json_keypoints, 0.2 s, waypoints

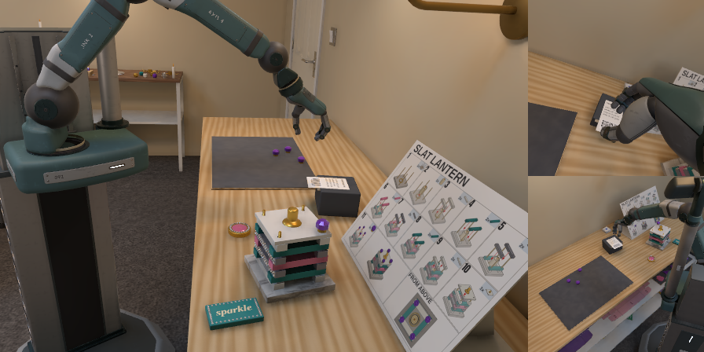R 319 585 213, -25 16 -95, 76 64 -9, 40, tips 15 20 124, 21 74 125, 4 75 125. Base. Camera 1114 -198 545, -72 57 -39, 61 79 5
{"arm": {"points": [348.8, 565.8, 327.4, 296.3, 566.2, 215.4, 341.8, 604.7, 210.2], "thumb": [14.8, 19.7, 124.1], "index": [20.7, 74.5, 125.1], "middle": [4.4, 74.5, 125.1]}, "base": [0.0, 0.0, 0.000]}

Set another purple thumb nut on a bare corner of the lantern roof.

{"arm": {"points": [349.1, 565.0, 327.2, 296.7, 565.6, 215.2, 342.1, 603.9, 210.0], "thumb": [15.1, 19.8, 124.2], "index": [20.7, 74.6, 125.1], "middle": [4.4, 74.6, 125.0]}, "base": [7.7, 0.2, 0.063]}
